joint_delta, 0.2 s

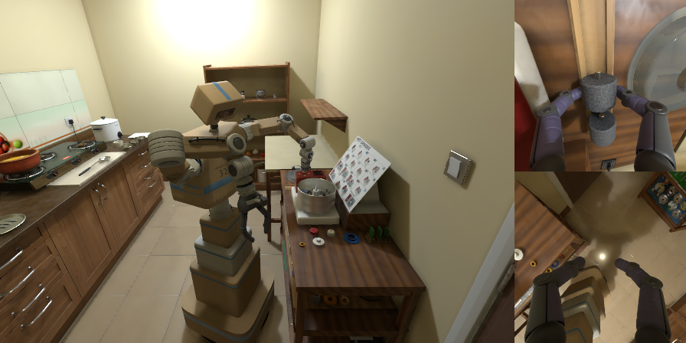R joints 143 42 -126 123 -75 12 -82, 399 -339 282, 31 -14 -94, -43 -90 0, 45, tips 0 -31 146, 0 30 146. L joints 100 61 -127 91 -67 -3 53, 338 514 36, -6 16 -99, -39 90 17, 43, tips 0 29 145, 0 -31 146. Torso joints 478. Base. Camera 682 -916 822, -39 81 -43, 91 42 -4

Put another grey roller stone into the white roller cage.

Rt500500500i500501500 L502502500502498500500485t500455474i500563454 B500500500
